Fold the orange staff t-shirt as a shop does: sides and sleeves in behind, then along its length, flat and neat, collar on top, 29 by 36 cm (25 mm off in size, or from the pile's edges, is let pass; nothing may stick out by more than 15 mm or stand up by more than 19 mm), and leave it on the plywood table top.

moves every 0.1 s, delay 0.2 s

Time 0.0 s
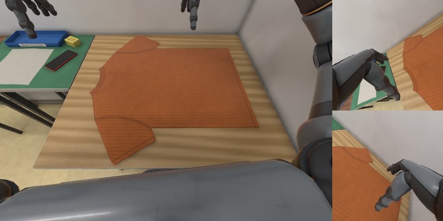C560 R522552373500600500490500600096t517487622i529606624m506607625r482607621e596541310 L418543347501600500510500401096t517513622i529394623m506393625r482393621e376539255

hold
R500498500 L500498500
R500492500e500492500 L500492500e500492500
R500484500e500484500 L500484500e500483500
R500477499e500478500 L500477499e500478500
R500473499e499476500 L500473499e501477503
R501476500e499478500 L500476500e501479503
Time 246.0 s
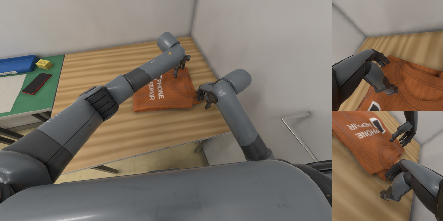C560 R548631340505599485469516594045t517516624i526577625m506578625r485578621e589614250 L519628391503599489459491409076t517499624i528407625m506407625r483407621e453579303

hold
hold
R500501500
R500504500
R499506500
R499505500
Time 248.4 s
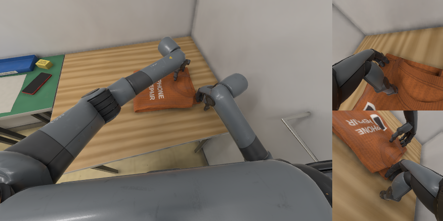C560 R548635340505599486469515594045t517516624i526577624m506578625r485578621e588614248 L520632391503599489459491409076t517499624i528407625m506407625r483407621e454580302

L500500501
L499501502
Ri500501501 L499501503
L499501503
L499501503
L499501504
Ri500502500 L499501505
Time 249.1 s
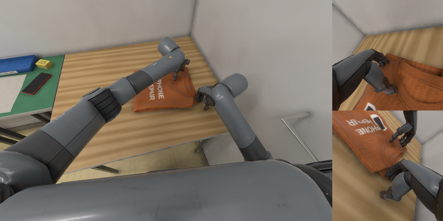C560 R548635340505599486469515594044t517516624i526577625m506578625r485578621e589614248 L519633392503599489459491409076t517499624i528407625m506407625r483407621e455580303

L499501505
L499501504
L499501504
L499501504500501501500
L499501504
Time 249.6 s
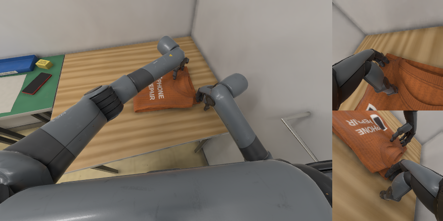C560 R548635340505599486469515594045t517516624i526577625m506578625r485578621e588614248 L519633394503599489459491409076t517499624i528407625m506407625r483407621e457578303

L499501504
L499501503
Lm500499500
hold
Lm500498500
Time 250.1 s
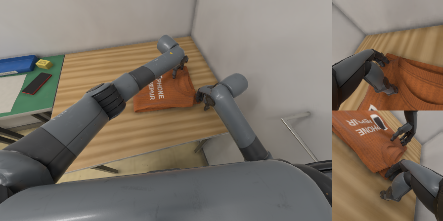C560 R548635340505599486469515594045t517516624i526577625m506578625r485578621e588614248 L518633396502599489458491410075t517499624i528407625m506408625r483407621e459576304

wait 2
L499501502
hold
L499500503
L499501504
L499501504
Ri500502500 L499501504
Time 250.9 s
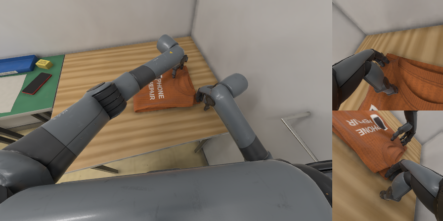C560 R548635340505599486469515594045t517516624i526577625m506578625r485578621e589614248 L518633397502599489458491410076t517499624i528407625m506407625r483407621e459576304

L499501504
L499501503
Ri500501500 L500501502
hold
hold
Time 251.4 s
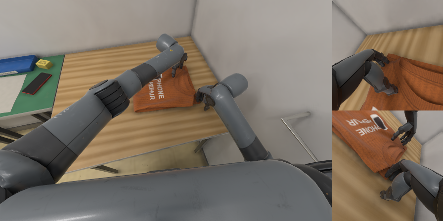C560 R548635340505599486469515594045t517516624i526578625m506578625r485578621e588614248 L517633399502599489458491410076t517499624i528407625m506407625r483407621e462574304

hold
R500498500 L499496500
R500493500499500500500 L499490500500499500500
R500489500499501500500 L500487499
R500487500 L500486498500499499500m500501500
R500487500i500499500 L499486498501499499500
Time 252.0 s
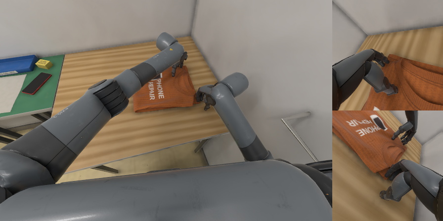C560 R548633340505599485469515594045t517516624i526578625m506578625r485578621e588614248 L517631398502599489459491409076t517499624i528407625m506406625r483407621e461574304

R500488501500501500500 L498486498
R499490504500502500500 L496488498501498500500
R498492508500502500500 L493490498501497499500
R496492514500503500500 L486490496501496499500
R494492519501504500500 L482491495500496499500
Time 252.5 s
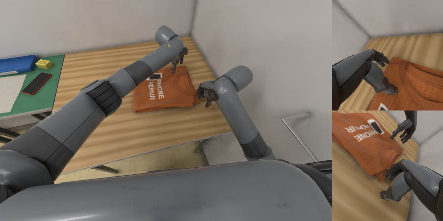C560 R548627340504599485471516594045t517516624i526578625m506578625r485578621e588614252 L516624398504600491461493408076t517499624i528407625m506407625r483407621e455575305

R496495513 L487495497500497500500
R499499504
R501500500 L501499499
hold
hold
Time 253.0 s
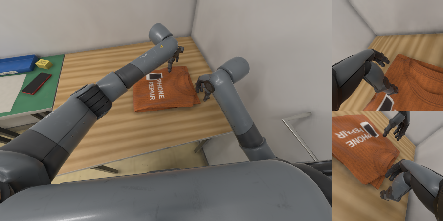C560 R547624347504599485475515596045t517516624i526578625m506578625r485578621e587614259 L511620396505600492466494406076t517499624i528407625m506407625r483407621e448578304

hold
hold
L500500501
hold
hold
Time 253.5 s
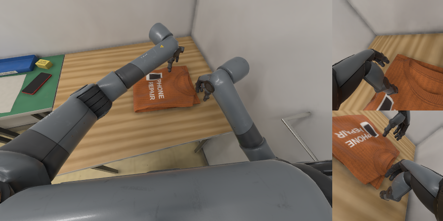C560 R547624347504599486475515596045t517516624i526578625m506578625r485578621e586614259 L511620396505600492466494406076t517499624i528407625m506407625r483407621e448578304

hold
R496497516501502501500t500505500i499494500m500494500r501494500 L486497496500496500500
R492494532502504501500t500511500i499489500m500489500r501488500 L472493492501493499500
R489494540503505500500t500512500i499488500m500488500r501487500 L464493491501492499500
R487495542503505500500t500505500i500495500m500496500r501494499 L462494491501491499500e468510490
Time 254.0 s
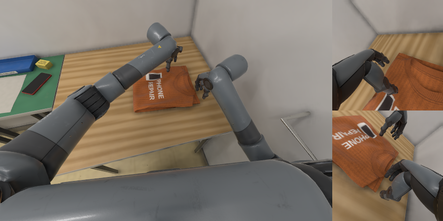C560 R545623352503599486477514596039t517519624i526574625m506574625r485574621e585614262 L506619395505600493470495405076t517499624i528407625m506407625r483407621e445579304

R489496540502504501500t501508498i500495499m500498499r500496499 L465495491500491500500e471507490
R491497537502502501500t500500499i500497500m500498500r500498500 L468496491500492500500
R492499535502501500500t500502500m500496500 L471498492500493500500
R493501532502501500500t500503500i500498500m500499500 L473501492499493500500
R493503530502500500500t501518495i499490497m500496498 L474503493499493500500
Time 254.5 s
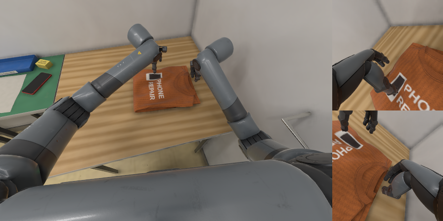C560 R540621374501599490484511598018t517530623i525564625m506565624r486564621e579609280 L487616390507600496485497401076t517499624i528407625m506407625r483407621e429585297

R494504528t500501501i500499500m500499500 L476503493500494500500
R495504527t500504499i500496499m500497500 L477504493500494501500
R495505526t499492502i500505501m500501501 L478505494500494501500
R495506524 L479506494500494500500
R495507523502499501500 L481507494500495500500
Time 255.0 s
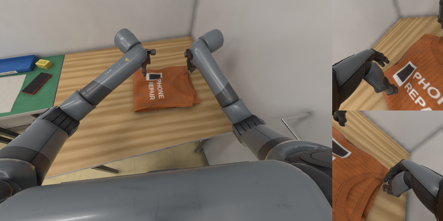C560 R537623390502600491484509598006t517537622i525558624m506561624r486563621e573603292 L473618386507600496498496400076t517499624i528407625m506407625r483407621e420589291

R496507521t500497501 L482507495500495500500
R497507519 L485507495499496500500
R498506517 L486507495499496500500
R498505514500499500500 L488506496500497500500
R498503508 L493503498500498500500
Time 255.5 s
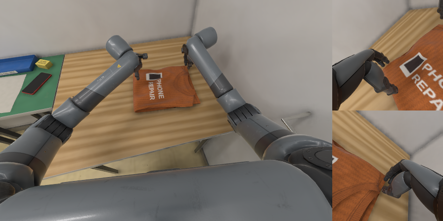C560 R535627402501600492483508598015t517531623i525562624m506563624r486563621e569598299 L464622383507600496507496400076t517499624i528407625m506407625r483407621e415592286

R499501502501500500500
hold
hold
hold
R501500502500499500500 L505501501
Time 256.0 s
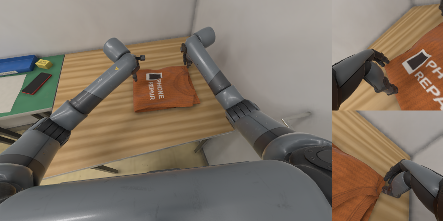C560 R534628405501600493482508598016t517531624i525562624m506563624r486563621e567596302 L461623383508600497510496401076t517499624i528407625m506407625r483407621e413593284

R502501504499498499500 L509503502500499500500
R502503505499498499500 L511504502500498500500e506498505
R502504505 L511506502499498500500
R501505504500499500500 L508506502
R500505502 L505508501
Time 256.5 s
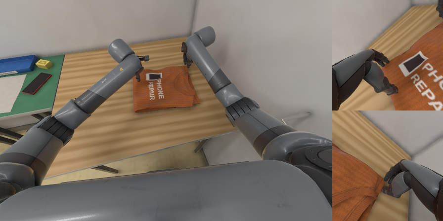C560 R535629407502600491480509598016t517531624i525562624m506563624r486563621e566594303 L465625383508600496512495401076t517499624i528407625m506407625r483407621e415593285

R500506500 L503509500
R500507500 L502509500
R500507500 L501509500
R500506500 L500508500
R500504499 L500505500
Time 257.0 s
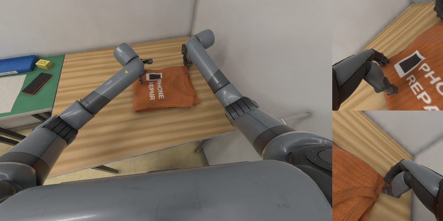C560 R535632408502600492479509597016t517531624i525562624m506563624r486563621e566594304 L467629384508600496512495401076t517499624i528407625m506407625r483407621e418594286

hold
hold
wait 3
R500501500
R500503500
R500506500
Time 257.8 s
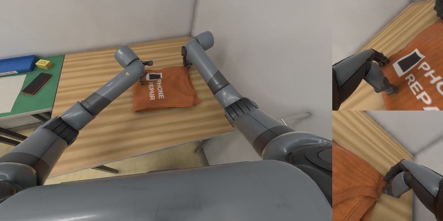C560 R535634408502600492479509597016t517531624i525562624m506563624r486563621e566595303 L467631384508600496512495401076t517499624i528407625m506407625r483407621e418594286

R500505500
R500503500
R500503500
Rt500501500i500500501
Ri500501501
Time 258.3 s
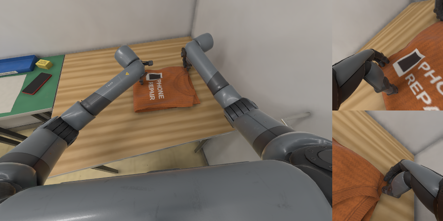C560 R535636408502600492479509597016t517530624i525562624m506563624r486563621e565595303 L467631384508600496512495401076t517499624i528407625m506407625r483407621e418594286

L500500500
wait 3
R500503499i500502500 L500502500
Rt501501500 L500505500
L500506501
Ri500502501
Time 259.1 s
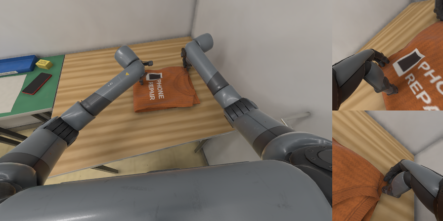C560 R535636408502600492479508597015t517531624i525562624m506563624r486563621e565595303 L467632384508600496512495401076t517499624i528407625m506407625r483407621e418594286

R500503500 L500502500
Ri500502501
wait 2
Ri500503501
hold
L499502500
L497502500
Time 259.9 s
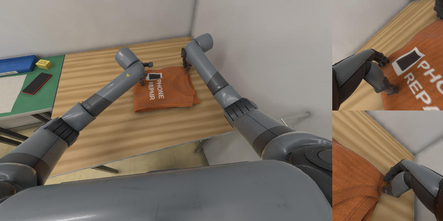C560 R535636408502600492479508597015t517531624i525562625m506563624r486563621e565595303 L467633384508600496512495401076t517499624i528407625m506407625r483407621e419595285

L497501500
Rt500500499 L497501500
L496502500
Ri500504500 L495501500
L495501500
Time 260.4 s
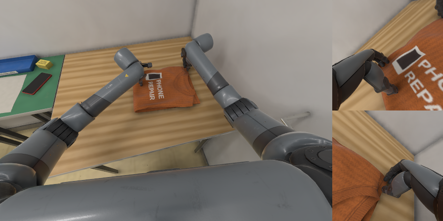C560 R535636408502600492479508597015t517531623i525562625m506563624r486563621e565595303 L466633384508600496512495401076t517499624i528407625m506407625r483407621e418595285

Rt499498500 L496501500i500500499
Rt500503500i500498500m500499500r501494500 L496501500
Rt501509498i499494499m500497499 L496502500
Rt502516495i499490497m500496498 L497502500i500500501
Ri499492498m500496499 L497501500i500500501
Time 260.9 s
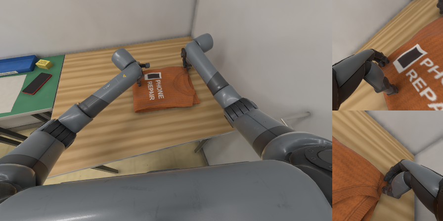C560 R535636408502600492479508597014t517532623i525562624m506562624r486560621e565595303 L463633383508600496512495401076t517499624i528407624m506407625r483407621e416595284

R501502500t500505499i500497499m500498500r500499500 L497501499
R501502500t500498501i500499500m500500501r500499500
Rt500496502i500500501r500498500
Rt500496502i500501501r500498500 L499501501
Rt499496502r500498500
R501503499t499497501
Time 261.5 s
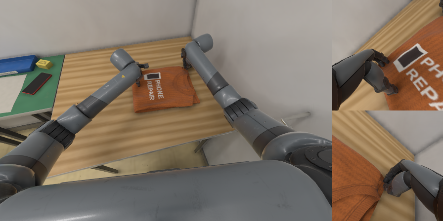C560 R535636408502600492479508597002t518539622i524556623m506559624r487555621e565595303 L462634383508600496512495401076t517499624i528407625m506407624r483407621e416595283

Rr500499500
R501503500t500497501r500499500
hold
Ri500502501
hold
hold
Rm500500501 Li500501499m500499500
hold
Rr500499500
Li500499500
Li500499501
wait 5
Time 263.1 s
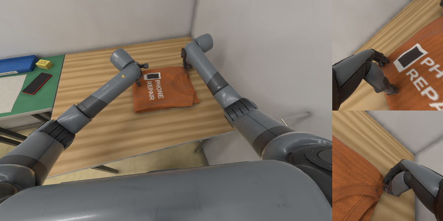C560 R535636408502600492479508597005t517536623i524556624m506559625r487553621e565595303 L462634383508600496512495401076t517499624i528407625m506407625r483407621e416595283

hold
hold
Lm500500501
hold
hold
Li500500499
hold
hold
Lm500500499
Li500500501
hold
Lm500499500
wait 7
Li500500499m500500501
hold
hold
hold
Li500500501
hold
Lm500499500
hold
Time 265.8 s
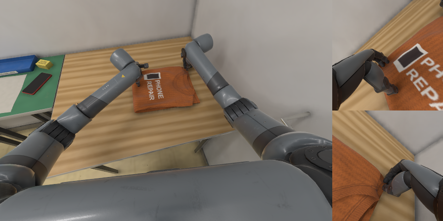C560 R535636408502600492479508597005t517536623i524556624m506559625r487553621e565595303 L462634383508600496512495401076t517499624i528407625m506407625r483407621e416595283

hold
L499501500
L498501500
L497502500m500500499
L497502500
L497501500
L497501500i500500499
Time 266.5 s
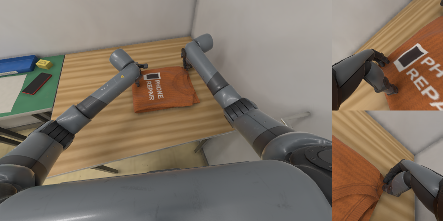C560 R535636408502600492479508597005t517536623i524556624m506559625r487553621e565595303 L462634383508600496512495401076t517499624i528407625m506407624r483407621e415595283

L498501500
Lm500500501
Li500499500
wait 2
L500502500
L500503500
L500504500
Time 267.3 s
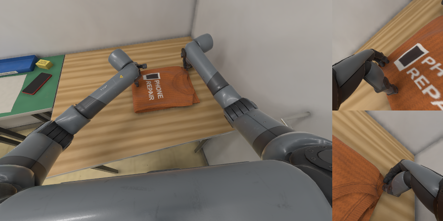C560 R535636408502600492479508597005t517536623i524556624m506559625r487553621e565595303 L461634383508600496512495401076t517499624i528407624m506407625r483407621e415595283

L499504500i500501500
L499504500i500501501
L499505501
hold
hold
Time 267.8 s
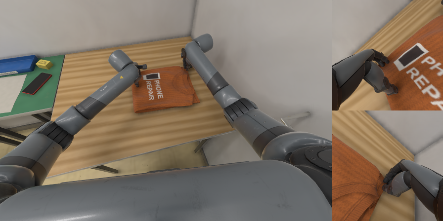C560 R535636408502600492479508597005t517536623i524556624m506559625r487553621e565595303 L461634383508600497512496401076t517499624i528407625m506407624r483407621e415596282

Ri500501501
Rt499497501i500502501r500501500 L499504500t500504500i500495500m500496501r500495500
Rt499492501i501508501m500506500r499508501 L499503500i501494499m500495500r499494500
R501502500t499486501i501516501m500513500r499514500 L499501500m500494500
Rt500485500i502518501m500513500r498517500 L499499501i500496499r500499500
R500500501t500487500i502516501m500510500r499511499 L500496502
R500498501i501513501r499510500 L500494501m500497500r500501500
